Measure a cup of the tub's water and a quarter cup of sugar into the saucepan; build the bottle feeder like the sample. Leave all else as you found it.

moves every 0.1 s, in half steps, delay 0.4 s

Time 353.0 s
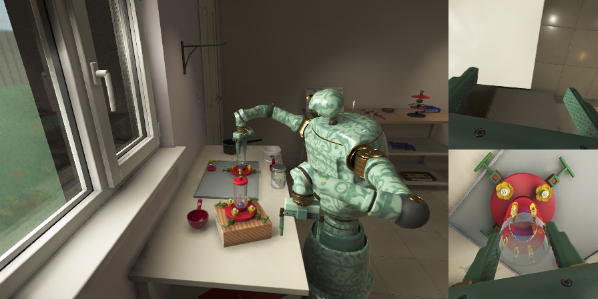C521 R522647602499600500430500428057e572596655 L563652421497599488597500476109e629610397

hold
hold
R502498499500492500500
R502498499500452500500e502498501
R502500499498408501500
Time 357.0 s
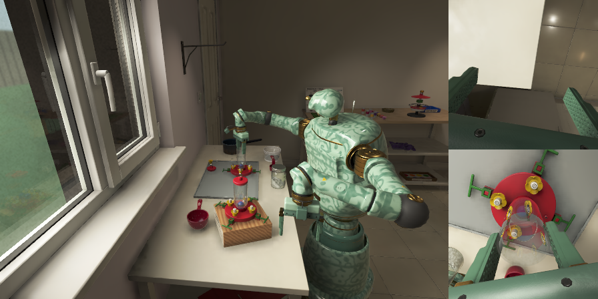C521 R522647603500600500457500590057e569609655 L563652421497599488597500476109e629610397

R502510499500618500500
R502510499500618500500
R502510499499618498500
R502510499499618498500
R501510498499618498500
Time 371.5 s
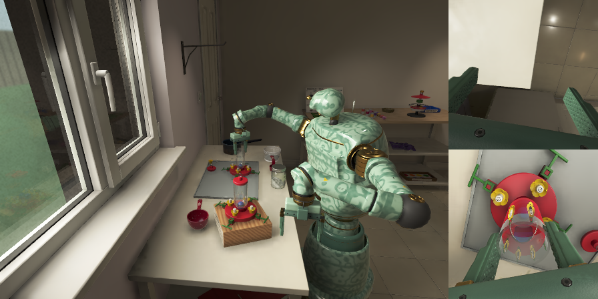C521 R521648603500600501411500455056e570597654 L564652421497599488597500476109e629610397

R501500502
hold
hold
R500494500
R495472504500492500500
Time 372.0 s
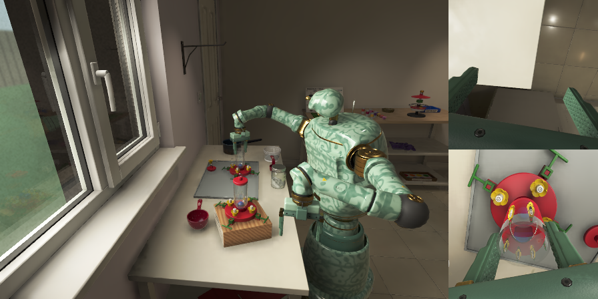C521 R520648603500600501408500461072e571597655 L563652421497599488597500476109e629610397

R484450511503480503500e498478492
R455456532505458509500e496486495
R426478554506438515467e496506499
R413504566507428519500e494520502
R410520570508426521500
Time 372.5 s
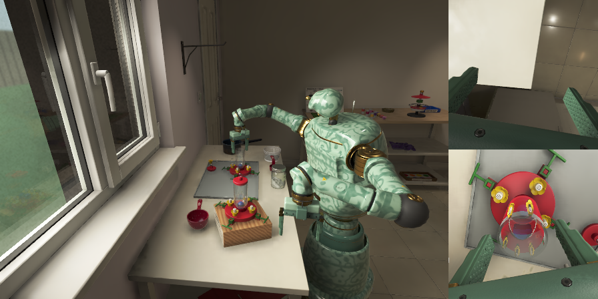C521 R519644604499600501410500457078e571596655 L563652421497599488597500476109e629610397

R408532570508424521500
R410538570508424521500
R409546568508424521500
R409554568508424521500
R412568565508428521500
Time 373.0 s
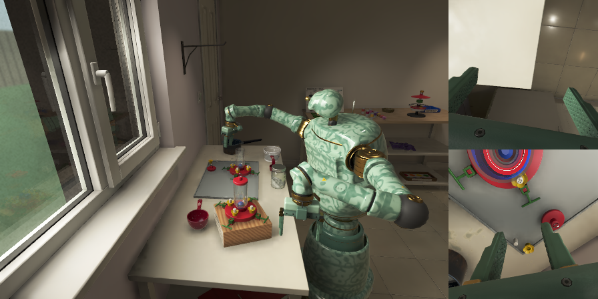C521 R499643619484599502449493414045e570598654 L563652421497599488597500476109e629610397

R423578557508436521500
R445584541506454515500
R469580523503474510500
R488552510502490506500
hold
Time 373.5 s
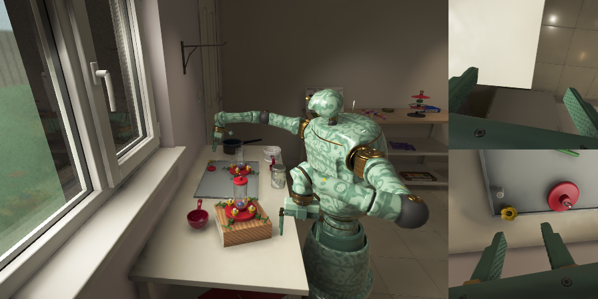C521 R476657636471595492516496401045e564606651 L563652421497599488597500476109e629610397

hold
hold
R508516498
R513530494e513502509
R512532497
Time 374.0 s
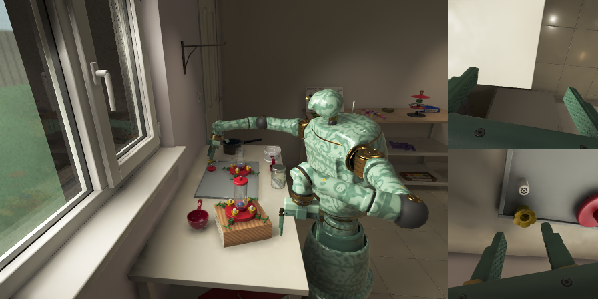C521 R470671641467594488533500406045e560614647 L563652421497599488597500476109e629610397

R504524499
R502518499
R499508498500500500477
hold
hold
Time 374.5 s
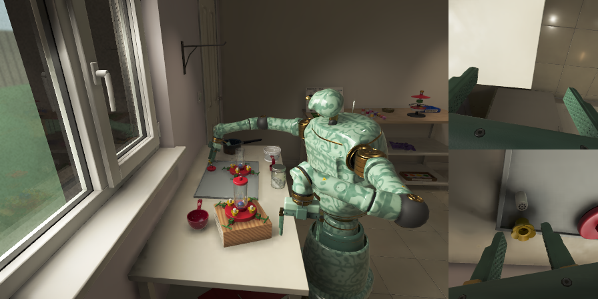C521 R472676640467594488533500406045e561614648 L563652421497599488597500476109e629610397

hold
R502494499
R505470496500496500490
R514446490500490500500
R542434473500472500500
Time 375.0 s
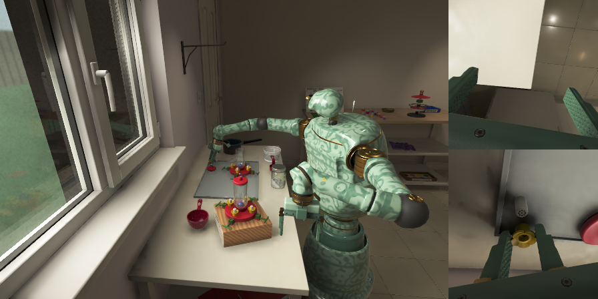C521 R472678640467594488533500406030e561615648 L563652421497599488597500476109e629610397

R573438458500450500500
R598454449500434500500
R611472445499426498500
R618486448499424498500
R621496451498422499500
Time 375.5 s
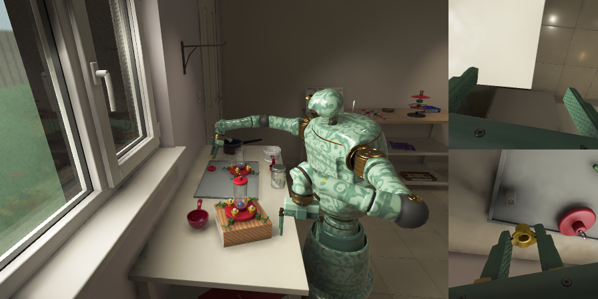C521 R477667636469594484547501412030e565612652 L563652421497599488597500476109e629610397

R622504453498424499500
R616514456499428498500
R592530465499444498500
R563538474499462496500
R531528485499482498500
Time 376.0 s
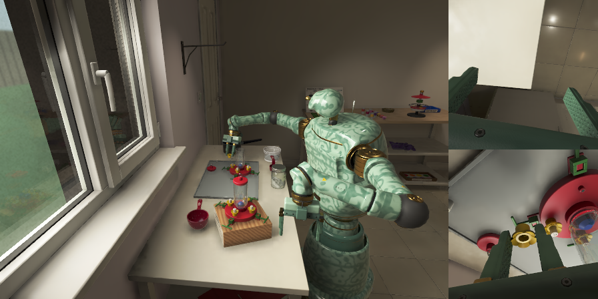C521 R504661623483594469589501454030e582610663 L563652421497599488597500476109e629610397

R511512495
hold
hold
R503504503
R505508505
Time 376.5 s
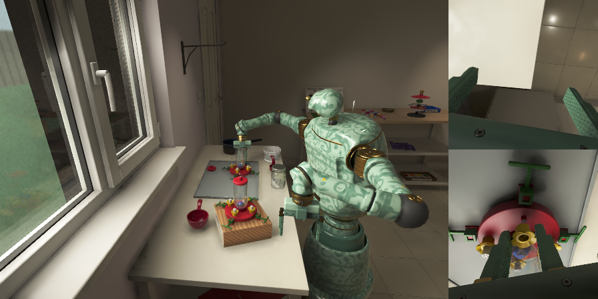C521 R524668615498594465600500496030e590611666 L563652421497599488597500476109e629610397

R505508503
R502506499
R500510500
R500514500
R501520502
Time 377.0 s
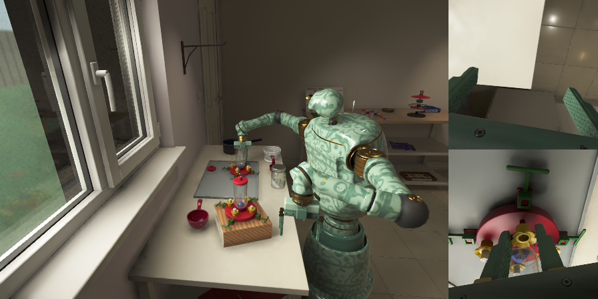C521 R525669616498594465600500495030e591611667 L563652421497599488597500476109e629610397

R502522499
R502524501
R502528501
R502530501
R501526502
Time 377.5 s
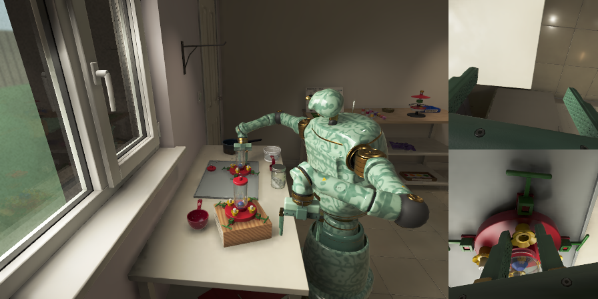C521 R525672616498594465600500496030e591611666 L563652421497599488597500476109e629610397

R501512502
R501496502
R501494502
R502494499
hold
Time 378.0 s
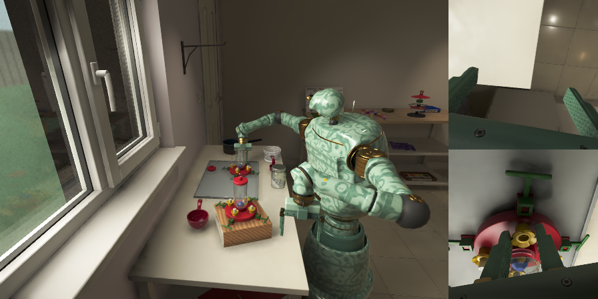C521 R525673616497593464600501495030e591611666 L564652421497599488597500476109e629610397

hold
hold
R500500500
R500502500500500500510
hold
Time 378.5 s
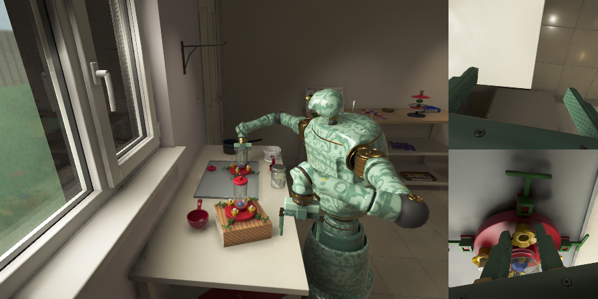C521 R525672616498594465600500495030e591611666 L563652421497599488597500476109e629610397

hold
hold
R501496502
R492480517500506500500
R476464534500514500500
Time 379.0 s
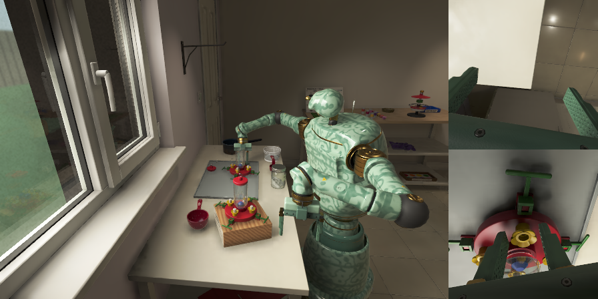C521 R525672616498594465600500496040e590611666 L563652421497599488597500476109e629610397

R446466551500526500500
R417480559500538500489
R399494560502546499500e451500481
R392500560502548499500
R387502557500550500500
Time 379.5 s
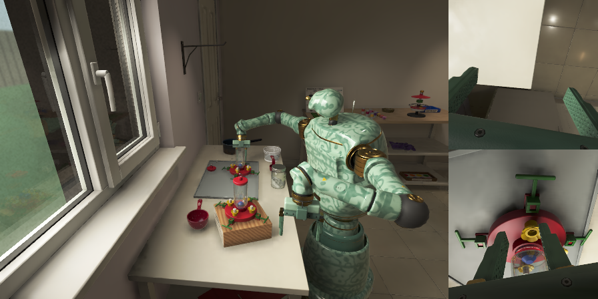C521 R523669619497594465600500491040e591611667 L563652421497599488597500476109e629610397

R390512552501550502500
R404520542502542501500
R423524530502532501500
R456518515502520501500
R485508506
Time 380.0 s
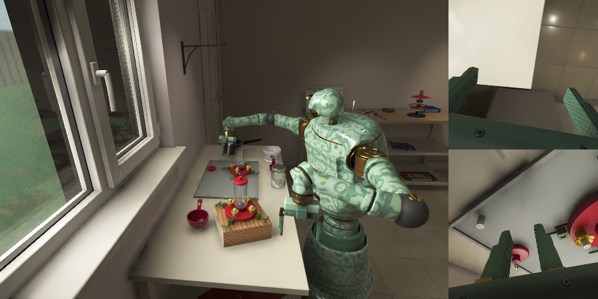C521 R494667636483594469586499448029e577611660 L563652421497599488597500476109e629610397

hold
hold
R504512499
R510524497
R508526498
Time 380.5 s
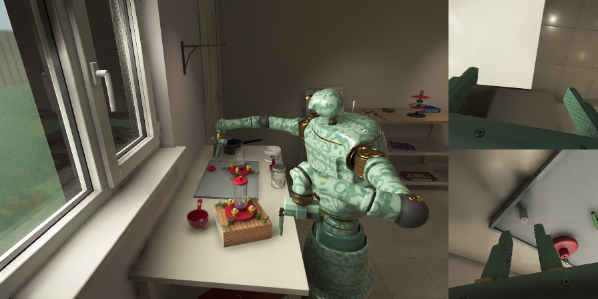C521 R481671642477594474574500432029e565614652 L563652421497599488597500476109e629610397

R504522501
R502514499
R500504500500500500478
R500500500
hold
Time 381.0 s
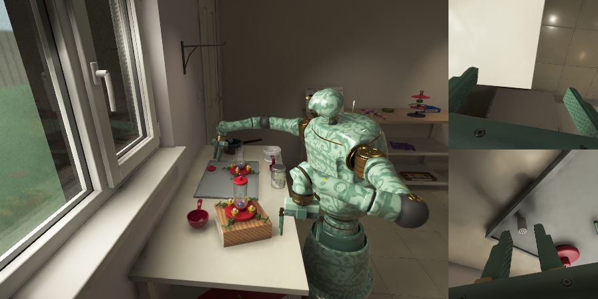C521 R482675641477594475574500432029e566615652 L563652421497599488597500476109e629610397

hold
R502496499
R503474497
R507448494500496500500e509476508
R526434476500482500500
